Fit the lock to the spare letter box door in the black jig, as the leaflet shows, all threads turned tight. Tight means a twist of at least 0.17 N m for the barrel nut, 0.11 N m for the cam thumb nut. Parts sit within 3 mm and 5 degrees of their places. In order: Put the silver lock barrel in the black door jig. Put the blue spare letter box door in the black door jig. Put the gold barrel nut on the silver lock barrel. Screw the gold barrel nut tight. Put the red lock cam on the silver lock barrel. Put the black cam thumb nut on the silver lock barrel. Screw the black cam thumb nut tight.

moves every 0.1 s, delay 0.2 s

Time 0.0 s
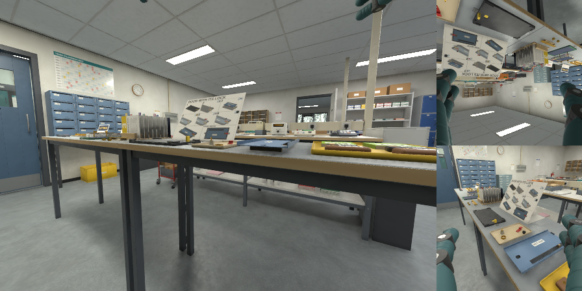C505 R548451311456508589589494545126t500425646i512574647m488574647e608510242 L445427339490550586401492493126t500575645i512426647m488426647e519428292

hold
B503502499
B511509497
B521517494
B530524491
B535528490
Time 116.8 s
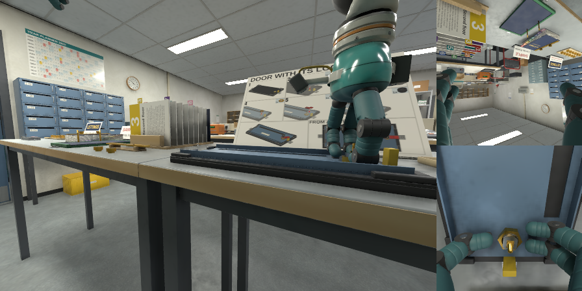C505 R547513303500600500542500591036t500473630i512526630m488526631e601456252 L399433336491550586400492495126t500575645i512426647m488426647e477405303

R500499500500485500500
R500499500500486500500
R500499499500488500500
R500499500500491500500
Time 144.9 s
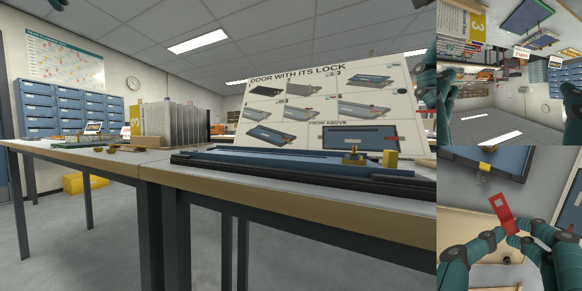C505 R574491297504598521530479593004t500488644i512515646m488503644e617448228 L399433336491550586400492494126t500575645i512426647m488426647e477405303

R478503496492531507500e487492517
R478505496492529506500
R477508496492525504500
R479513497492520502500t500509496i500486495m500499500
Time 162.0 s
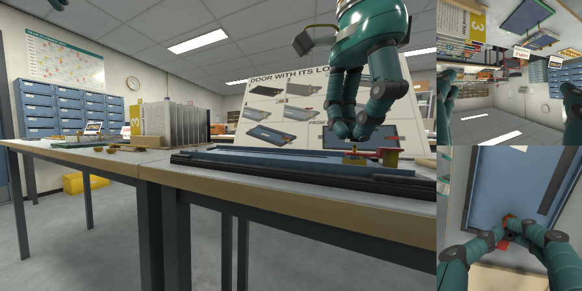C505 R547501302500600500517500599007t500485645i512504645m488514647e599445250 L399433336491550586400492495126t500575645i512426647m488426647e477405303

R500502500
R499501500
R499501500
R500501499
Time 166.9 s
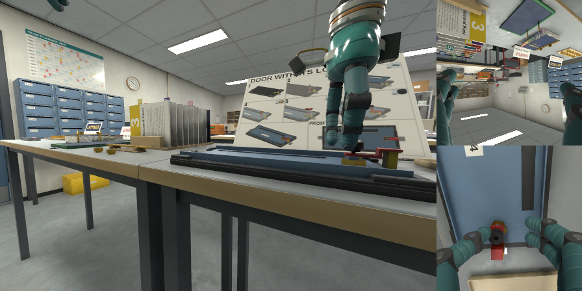C505 R548504308500600500550500587043t500468646i512528646m488528646e598446252 L399433335491550586400492494126t500575645i512426647m488426647e477405303

R504500507t500505499
R506500506t500505499
R508500504t500506499
R510500502
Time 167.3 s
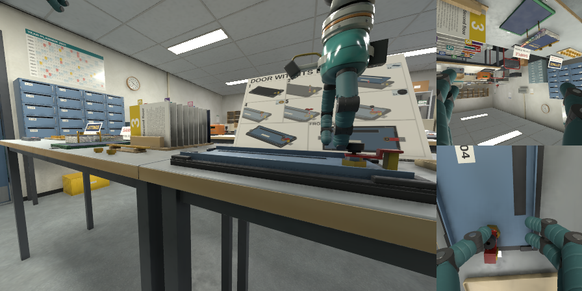C505 R548504311500600500550500587042t500468646i512528646m488528646e595446253 L399434335491550586400492494126t500575645i512426647m488426647e477405303

R511501500
R513501497
R511500494
R508500493t500498500
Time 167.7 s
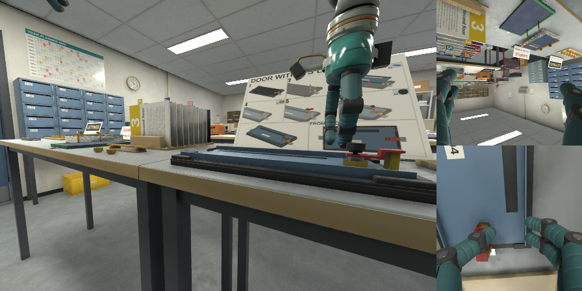C505 R553504312500600500550500587035t500476645i512528646m488528646e597446252 L399434335491550586400492495126t500575645i512426647m488426647e477405303

R504501492t500496500
R503501492t500495500
R501500492t500494501
R499500492t500493501
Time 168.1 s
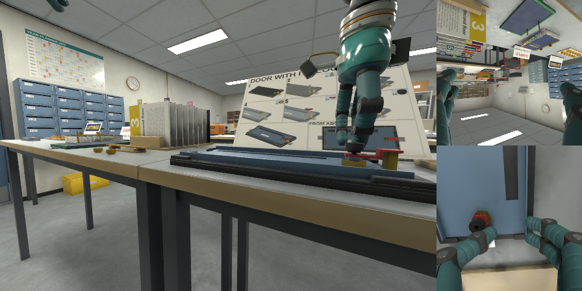C505 R555504309501600500550500587034t500476644i512528646m488528646e599446250 L399434336491550586400492495126t500575645i512426647m488426647e477405303

R496500492t500492502
R494500494t500492502
R491500496t500492502
R490500498
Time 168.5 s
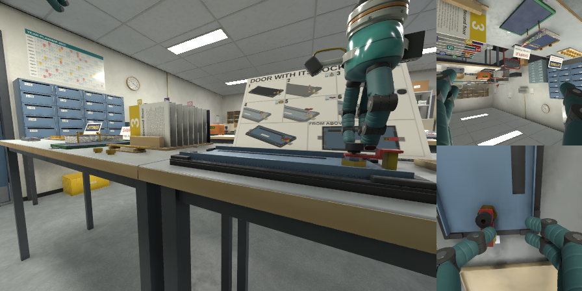C505 R555504306501600500550500587037t500474644i512528646m488528646e601446248 L399434335491550586400492495126t500575645i512426647m488426647e477405303

R489500500t500496501
R489500502
R491500504t500501500
R492500506
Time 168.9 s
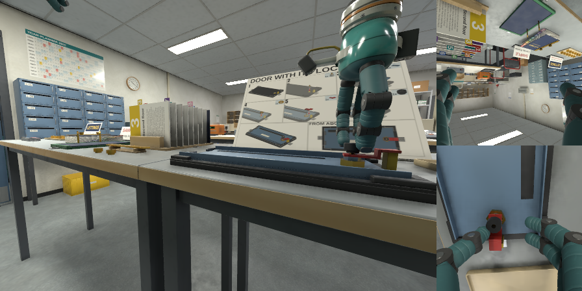C505 R551504305501600500549500587044t500466646i512528646m488528646e600446249 L399434335491550586400492494126t500575645i512426647m488426647e477405303

R494500508t500504499
R497500508t500505499
R499500508t500506499
R501500508t500506499
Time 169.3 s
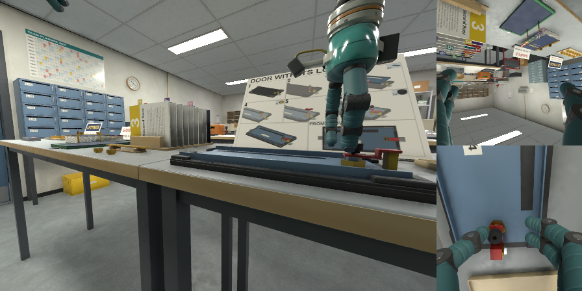C505 R548504308501600500549500587044t500466646i512528646m488528646e597446252 L399434335491550586400492494126t500575645i512426647m488426647e477405303

R504500507t500506499
R507501506t500507499e499498500
R509501505
R510500502t500506499
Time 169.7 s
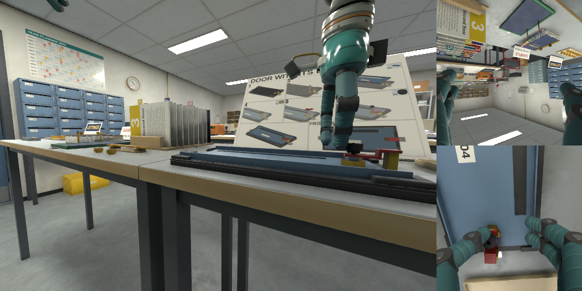C505 R549504311500600500550500587041t500469646i512528646m488528646e595446254 L399434335491550586400492495126t500575645i512426647m488426647e477405303

R511500499
R512500497
R510500494t500499500
R508500493t500497500
